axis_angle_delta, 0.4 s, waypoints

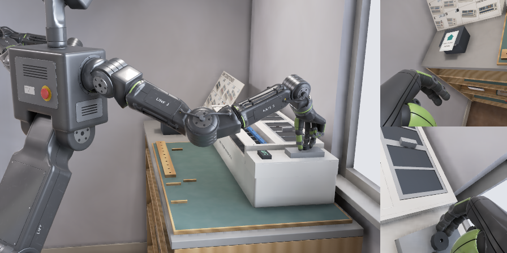R 416 -680 195, -1 -1 -100, 100 -9 -1, 30, tips 15 24 124, 23 69 125, 6 70 125, -10 40 64, -21 39 58. L 409 249 249, 1 1 -100, -100 1 -1, 47, tips 15 -16 125, 24 -78 126, 6 -78 126, -10 -40 66, -21 -39 59. Base. Camera -948 -1238 639, 78 57 -26, 59 -80 1

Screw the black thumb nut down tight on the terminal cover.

right position: 0.0 -0.1 0.0; rotation: 0.03 -0.01 1.00 13.8; gripper: 2.0; thumb: 0.0 0.6 0.0; index: 0.0 -0.6 0.0; middle: 0.0 -0.4 0.0; ring: 0.0 0.0 0.2; little: 0.1 0.0 0.1
left position: 0.1 0.0 0.0; rotation: -0.99 -0.14 0.01 0.1; gripper: 4.7; thumb: 0.0 0.0 0.0; index: 0.0 -0.1 0.0; middle: 0.0 -0.1 0.0; ring: 0.0 0.0 0.0; little: 0.0 0.0 0.0
base: 0.0 0.0 0.0
